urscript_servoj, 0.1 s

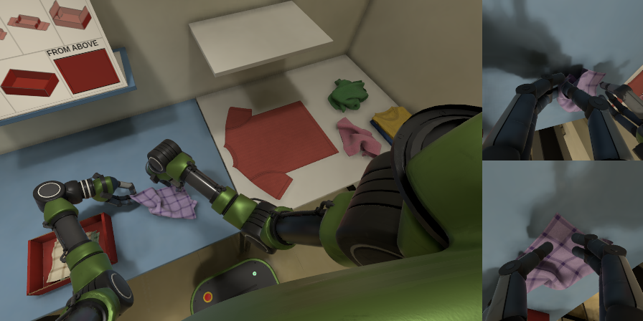R joints -31 16 86 10 -71 163, 521 61 49, -10 -10 -99, -67 -73 14, 28, tips 0 -23 145, 12 22 147, -12 22 146. L joints 18 15 78 66 -100 101, 537 205 52, -8 -46 -88, 30 -86 42, 0, tips 0 2 146, 12 -5 147, -12 -5 147. Torso joints 653. Base. Camera 95 -26 842, 46 -21 -86, -41 -91 0
servoj([-0.5444, 0.2835, 1.4995, 0.1663, -1.2453, 2.8463]) # right
rq_move(199) # right
set_thumb([0.000, -0.023, 0.145]) # right
set_index([0.012, 0.022, 0.147]) # right
set_middle([-0.012, 0.022, 0.146]) # right
servoj([0.3142, 0.2545, 1.3662, 1.1526, -1.7464, 1.7682]) # left
rq_move(255) # left
set_thumb([0.000, 0.002, 0.146]) # left
set_index([0.012, -0.005, 0.147]) # left
set_middle([-0.012, -0.005, 0.147]) # left
set_torso([0.653])
set_base([0.000, 0.000, 0.0000])

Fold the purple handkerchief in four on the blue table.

servoj([-0.5576, 0.3578, 1.3666, 0.0824, -1.2757, 2.9529]) # right
rq_move(197) # right
set_thumb([0.000, -0.024, 0.146]) # right
set_index([0.012, 0.022, 0.146]) # right
set_thumb([0.000, -0.023, 0.129]) # left
set_index([0.012, 0.018, 0.135]) # left
set_middle([-0.012, 0.016, 0.136]) # left
set_base([0.000, 0.000, -0.0001])
